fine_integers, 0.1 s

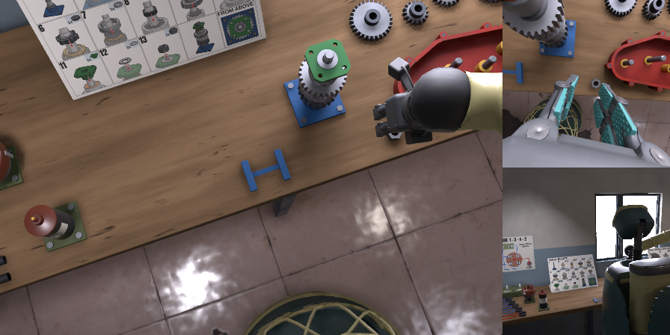R 552 -238 900, 17 -4 -98, -20 -98 0, 39. Base. Camera 377 84 1822, 19 -6 -98, -32 -95 0
55242,-23771,89999,30953,-3080,2718,3894,0,0,0

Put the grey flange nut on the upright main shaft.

54233,-26283,86108,31111,-3865,750,3895,1,-1,-3
